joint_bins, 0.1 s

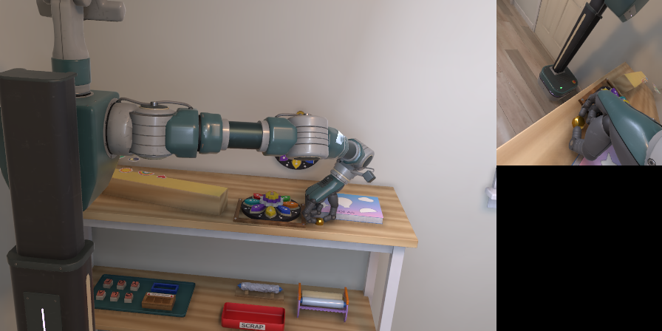R joints 83 76 -110 51 -51 99 36, 364 -560 1, 0 0 -100, -40 92 1, 10, tips 18 28 106, 18 64 108, 6 44 71, -10 40 63, -21 40 56. Torso joints 628. Base. Camera -943 -445 639, 94 7 -34, 9 -99 5

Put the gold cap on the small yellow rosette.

128 128 128 128 128 128 128 0 128 128 128 128 128 128 128 128 128 128 128 127 128 128 128 128 128 128 128
